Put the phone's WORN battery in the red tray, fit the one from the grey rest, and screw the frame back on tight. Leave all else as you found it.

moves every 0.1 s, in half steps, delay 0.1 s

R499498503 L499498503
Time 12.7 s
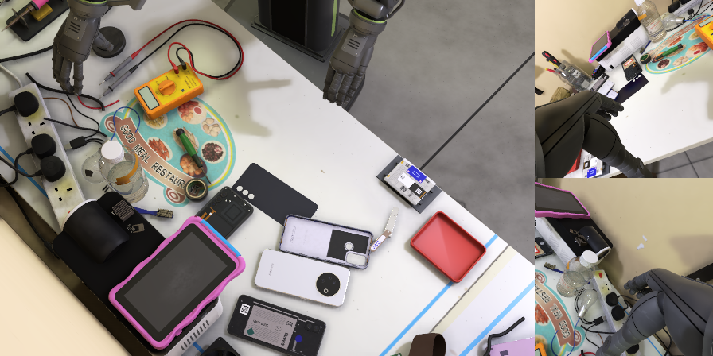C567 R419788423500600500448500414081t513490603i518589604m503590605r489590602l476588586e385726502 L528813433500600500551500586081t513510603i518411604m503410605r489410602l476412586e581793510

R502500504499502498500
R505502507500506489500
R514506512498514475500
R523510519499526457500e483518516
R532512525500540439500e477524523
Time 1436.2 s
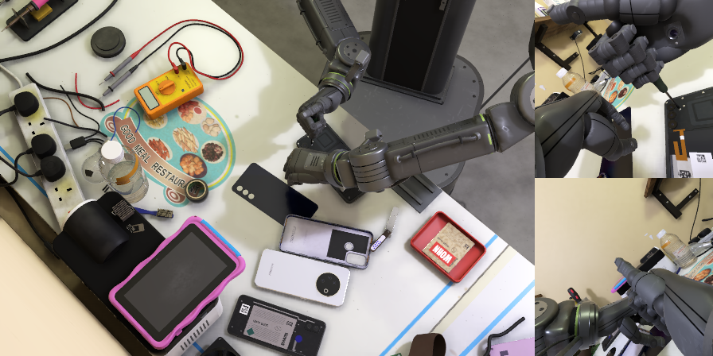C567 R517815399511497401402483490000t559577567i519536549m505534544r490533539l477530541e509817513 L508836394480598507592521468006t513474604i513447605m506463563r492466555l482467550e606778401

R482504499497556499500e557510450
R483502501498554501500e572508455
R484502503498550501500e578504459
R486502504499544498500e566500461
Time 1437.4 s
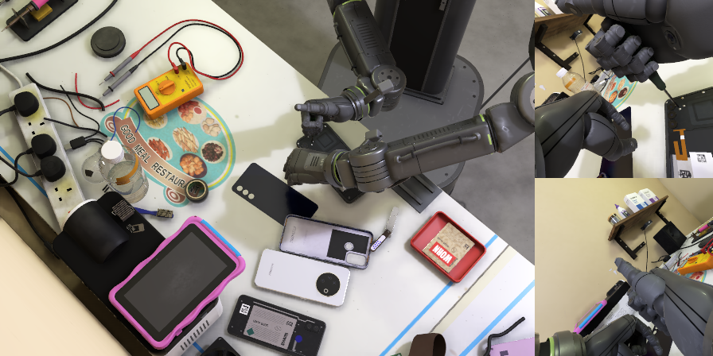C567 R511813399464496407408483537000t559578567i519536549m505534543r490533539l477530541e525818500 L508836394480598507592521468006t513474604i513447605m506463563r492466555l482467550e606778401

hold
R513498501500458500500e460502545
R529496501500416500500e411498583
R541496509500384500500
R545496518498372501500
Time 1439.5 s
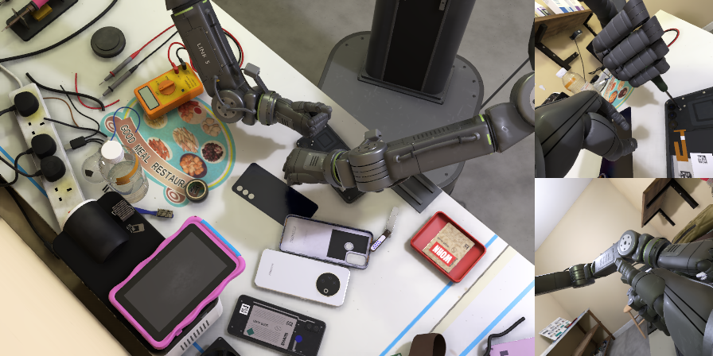C567 R526814418594496535534483407000t559578567i519536549m505534543r490533539l477530541e456776478 L508836394480598507592521468006t513474604i513447605m506463563r492466555l482467550e606778401

hold
R501496502
R501494502
R503492501
R503492501
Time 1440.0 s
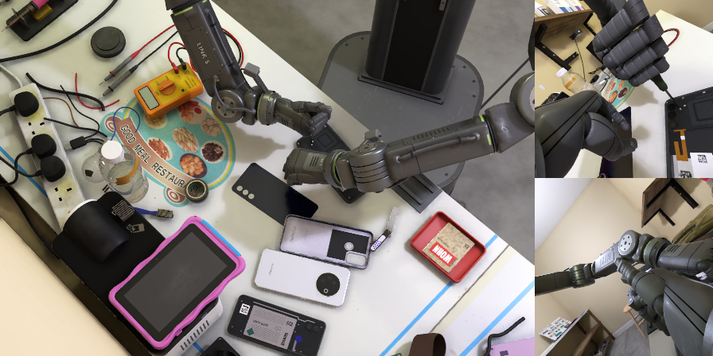C567 R526814418594496535534483407000t559578567i519536549m505534543r490533539l477530541e455776478 L508836394480598507592521468006t513474604i513447605m506463563r492466555l482467550e606778401

R503492501
hold
R503496501
hold
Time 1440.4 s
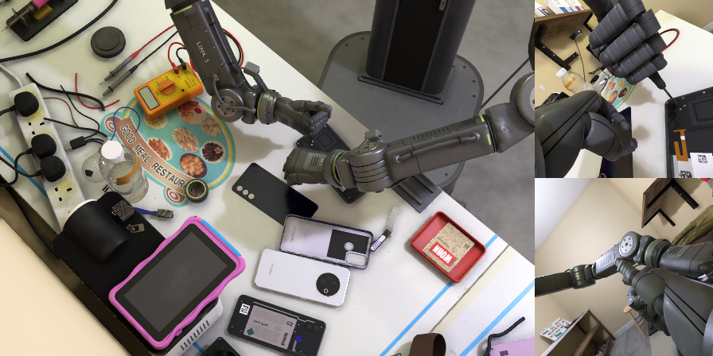C567 R526813418594496535534483407000t559578567i519536549m505534543r490533539l477530541e455776478 L508836394480598507592521468006t513474604i513447605m506463563r492466555l482467550e606778401

hold
hold
hold
R504498500
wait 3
R503500501
R503502501
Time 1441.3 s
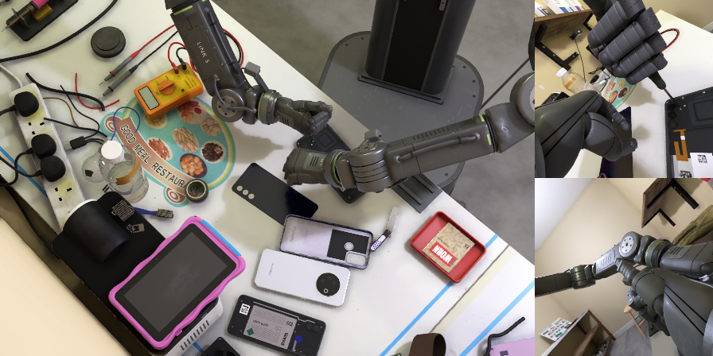C567 R526813418594496535534483407000t559578567i519536549m505534543r490533539l477530541e455776478 L508836394480598507592521468006t513474604i513447605m506463563r492466555l482467550e606778401

R503504501
hold
R503504503
R502504504
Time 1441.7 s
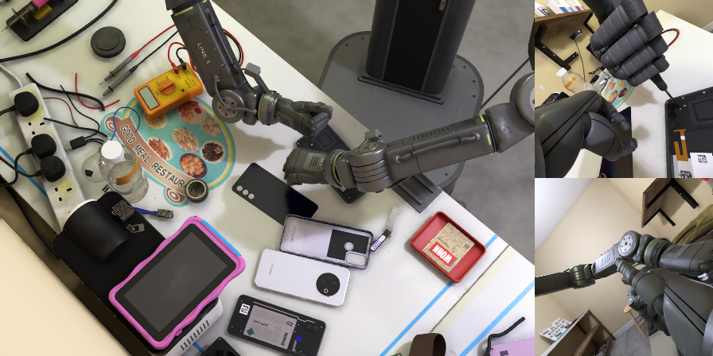C567 R526813418594496535534483407000t559578567i519536549m505534543r490533539l477530541e456776478 L508836394480598507592521468006t513474604i513447605m506463563r492466555l482467550e606778401

R501504502
R501504502
R503502501
hold
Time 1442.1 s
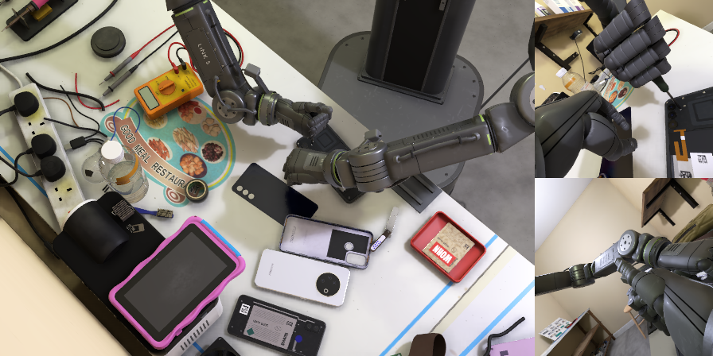C567 R526814418594496535534483407000t559578567i519536549m505534543r490533539l477530541e456776478 L508836394480598507592521468006t513474604i513447605m506463563r492466555l482467550e606778401

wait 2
R501496502
R501492502
hold
R503492501
